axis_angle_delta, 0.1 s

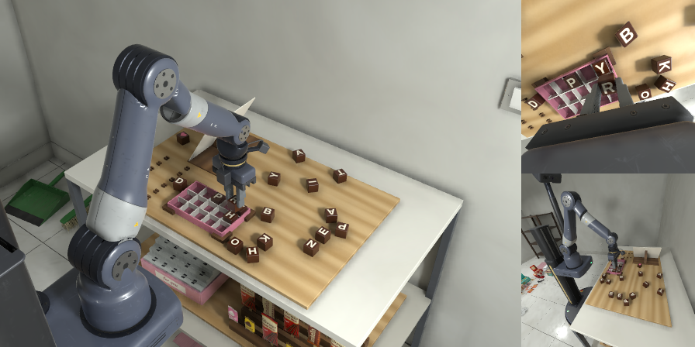R 463 -7 92, 0 0 -100, -14 -99 0, 29. Base. Camera -393 -717 1085, 62 46 -63, 59 -81 0

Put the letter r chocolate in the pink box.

position: -1.0 4.9 -0.2; rotation: 0.08 0.07 0.99 4.5; gripper: 2.7
base: 0.0 0.0 0.0
